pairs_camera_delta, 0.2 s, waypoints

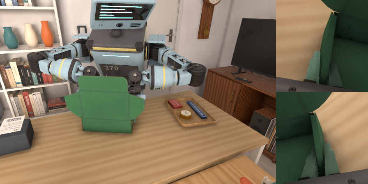R -240 113 803, -4 96 -26, -100 -2 5, 10. L -26 132 803, -5 97 -22, -100 -5 4, 9. Base. Camera 494, 2 -90 -43

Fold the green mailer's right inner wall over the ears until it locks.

R: position x=-3 y=+22 z=+10 rotation rx=+0.9 ry=+0.2 rz=+0.8 grip=-2 | L: position x=+0 y=+9 z=+2 rotation rx=-1.6 ry=-0.3 rz=+0.3 grip=-9 | base forward=+0 left=+0 turn_left=+0.0
